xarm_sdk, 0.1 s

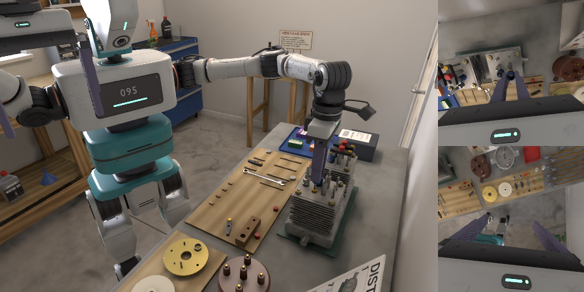R 420 -200 461, 0 0 -100, 0 -100 0, 128. L 577 326 205, 0 0 -100, 41 -91 0, 21. Base. Camera 953 -205 652, -73 46 -50, 55 83 -5
right.set_servo_cartesian([420.0, -199.9, 460.7, -179.9, -0.1, -0.1])
right.set_gripper_position(850)
left.set_servo_cartesian([577.4, 326.2, 205.0, -180.0, 0.0, 23.9])
left.set_gripper_position(140)
base.move(0.0, 0.0, 0.0)

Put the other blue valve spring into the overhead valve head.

right.set_servo_cartesian([420.1, -200.0, 460.7, -179.9, -0.1, -0.1])
left.set_servo_cartesian([577.4, 326.0, 194.9, -179.9, 0.1, 23.9])
left.set_gripper_position(121)
